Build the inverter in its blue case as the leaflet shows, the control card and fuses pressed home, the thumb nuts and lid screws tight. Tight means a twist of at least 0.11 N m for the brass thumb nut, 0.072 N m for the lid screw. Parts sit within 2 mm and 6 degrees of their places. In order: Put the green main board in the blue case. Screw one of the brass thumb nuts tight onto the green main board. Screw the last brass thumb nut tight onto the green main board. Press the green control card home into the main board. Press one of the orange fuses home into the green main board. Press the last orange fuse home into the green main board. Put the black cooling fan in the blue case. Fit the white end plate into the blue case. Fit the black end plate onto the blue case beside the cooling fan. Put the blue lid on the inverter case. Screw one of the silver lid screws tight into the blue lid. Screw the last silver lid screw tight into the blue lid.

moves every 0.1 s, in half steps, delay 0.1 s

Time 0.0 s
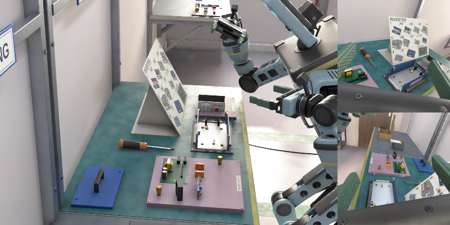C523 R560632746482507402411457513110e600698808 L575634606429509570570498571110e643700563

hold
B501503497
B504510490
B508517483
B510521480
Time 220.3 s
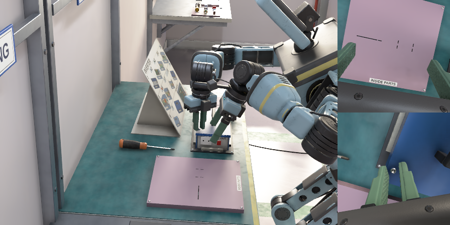C523 R533696668500600500573500568017e557650741 L540667604458591503507500600110e606639542

R500500500501380498500
R500500500501382498500
R500500500500382500500
R500500500500382500500
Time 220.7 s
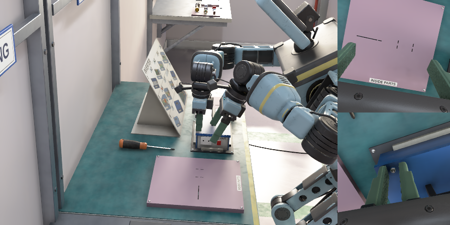C523 R533696668500600500494500600017e557649741 L540667604458591503507500600110e606639542

R500500500500382500500
R500500500500382500500
R499500502500382500500
R500500500501382498500
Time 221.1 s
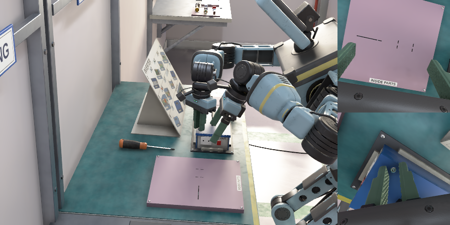C523 R533696669499600500419499559017e557649741 L540667604458591503507500600110e606639542

R500500500500382497500
R501500498500382497500
R500500500500382500500
R500500500500382500500
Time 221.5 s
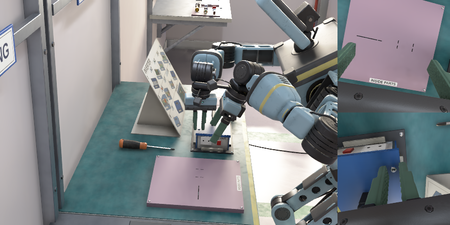C523 R533696668500600500403500475017e557648741 L540667604458591503507500600110e606639542

R500500500498382499500
R500500500500382497500
R500500500501380498500
R500500500500380500500
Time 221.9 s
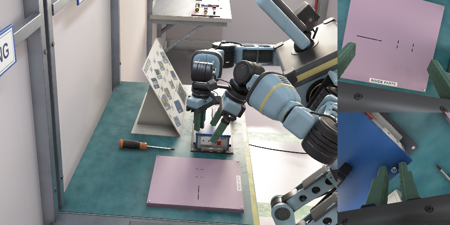C523 R533696669500600500458500409017e557648741 L540667604458591503507500600110e606639542

R500500500500382500500
R500500500500382500500
R500500500500382500500
R500500500501408498483
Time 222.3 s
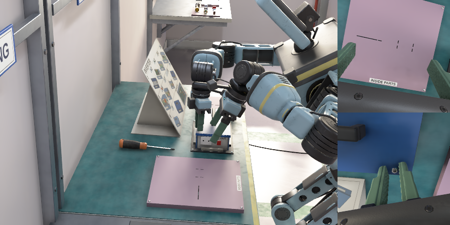C523 R533696668500600500544500410017e557648741 L540667604458591503507500600110e606639542

R500500500501456498500
R500500500500488500500
hold
hold
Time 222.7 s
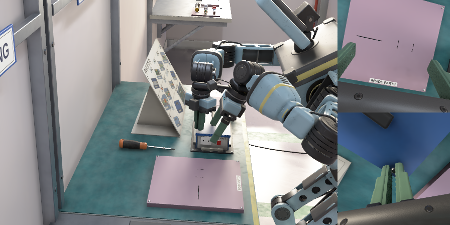C523 R533695668500600500569500428007e557648741 L540667604458591503507500600110e606639542

hold
R500500500500550500500
R500502500500598500500
R500502500500616500500
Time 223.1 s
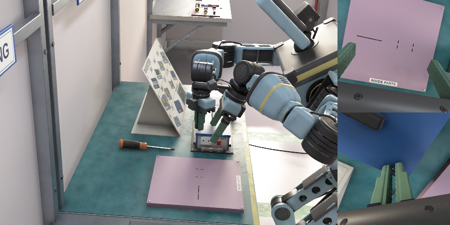C523 R533696668500600500540500408007e557648741 L540667604458590503507500600110e606639542

R499502502500618500500
R499502502502620501500
R499502502502618501500
R499502502500618503500
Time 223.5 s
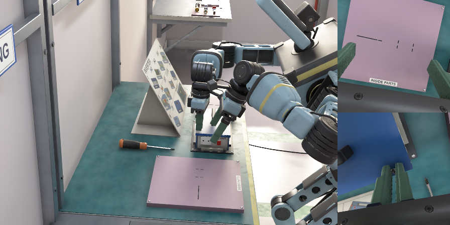C523 R533696668500600500455500411007e557648741 L540667604458590503507500600110e606639542

R500502503499618502500
R500502503500618500500
R500502503500618500500
R500502503502618501500
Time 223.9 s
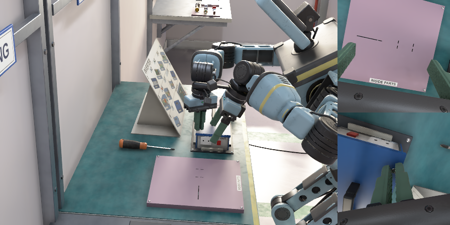C523 R533696668500600499402500478007e557649741 L540667604458591503507500600110e606639542

R500502503502618501500
R502502504500618500500
R502502504500620500500
R502502504502618501500
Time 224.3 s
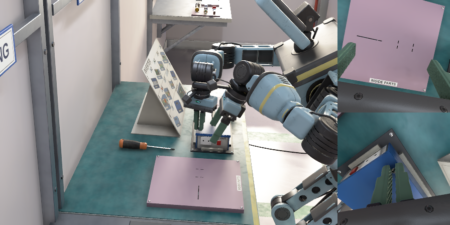C523 R533696668500600499422500562007e557649741 L540667604458591503507500600110e606639542

R502502504503618500500
R503502503501618498500
R503502503500618500500
R503502503500618500500
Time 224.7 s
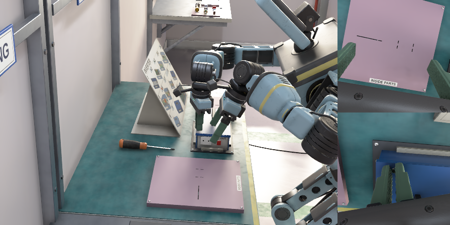C523 R532696668499600499498500600007e557650741 L540667604458591503507500600110e606639542

R503502503501618498500
R503502503501618498500
R503500503501618498500
R502502501500618500500
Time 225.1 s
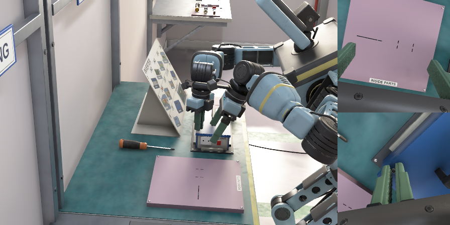C523 R533696668500600500576500565007e557651741 L540667604458591503507500600110e606639542

R503502500500610500500
R503500500500570500500
hold
hold
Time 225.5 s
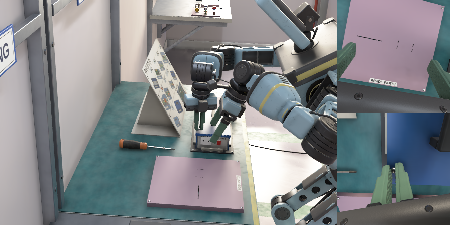C523 R533696669500600500598500517007e557651741 L540667604458591503507500600110e606639542

R502500501501500498500
hold
hold
R502500501500498500510
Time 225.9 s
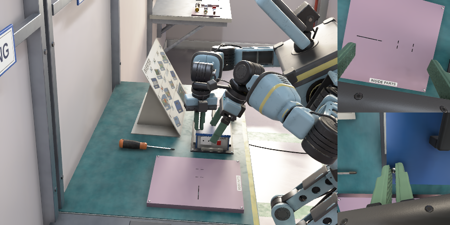C523 R533696669500600500599500517007e557651741 L540667604458591503507500600110e606639542

hold
hold
hold
R498500499500492500500
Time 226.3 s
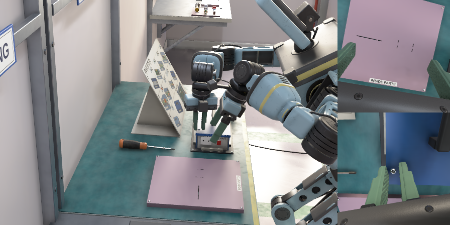C523 R533696669500600500598500518017e557651741 L540667604458591503507500600110e606639542

R500500500500452500500
R500500500500408500500
R500500500501386498500
R500500500501382498500
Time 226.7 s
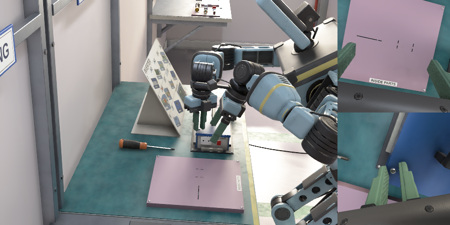C523 R533696669500600500573500568017e557650741 L540667604458591503507500600110e606639542

R501500498498382499500
R500500500498382499500
R500500500500382500500
R500500500500382500500
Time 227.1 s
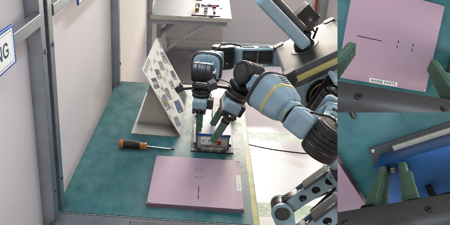C523 R533696669500600500494500600017e557650741 L540667604458591503507500600110e606639542

R500500500500382500500
R500500500500382500500
R500500500501380498500
R500500500501380498500
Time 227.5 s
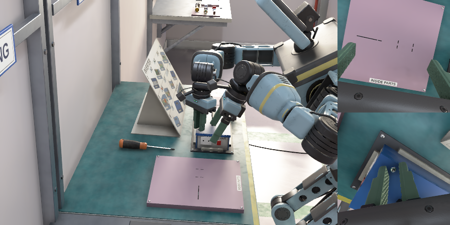C523 R533696669500600500419500558017e557649741 L540667604458591503507500600110e606639542

R500500500500382500500
R500500500500382500500
R500500500500382500500
R498500499500382497500
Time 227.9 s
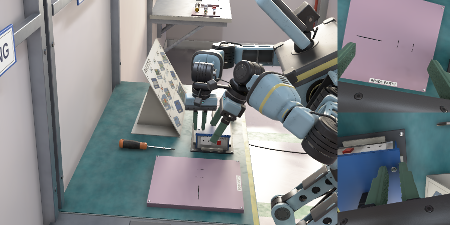C523 R533696669499600500403499474017e557649741 L540667604458591503507500600110e606639542

R500500500500382497500
R500500500500382500500
R500500500500382500500
R500500500501382498500
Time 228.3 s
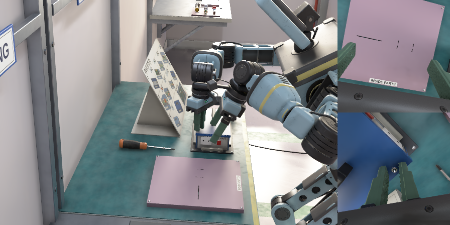C523 R533696669500600500458500409017e557648741 L540667604458591503507500600110e606639542

R500500500501382498500
R500500500498382499500
R500500500498382499500
R500500500500390500483
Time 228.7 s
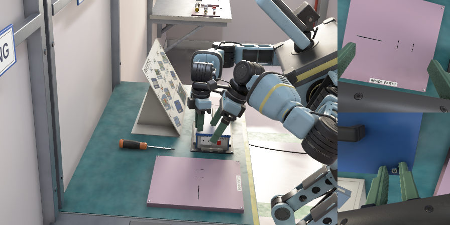C523 R533696669500600499544499410017e557648741 L540667604458591503507500600110e606639542

R500500500500430500500
R500500500500474500500
hold
hold
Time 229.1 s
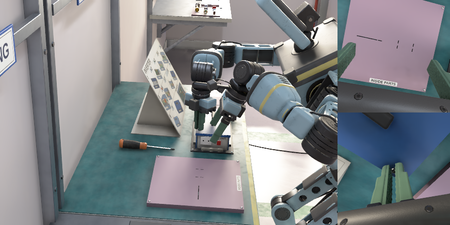C523 R533696668500600499569499428007e557648741 L540667604458591503507500600110e606639542

hold
R500502500502550501500
R500502500502598501500
R500502500500616500500
R500502500500618500500
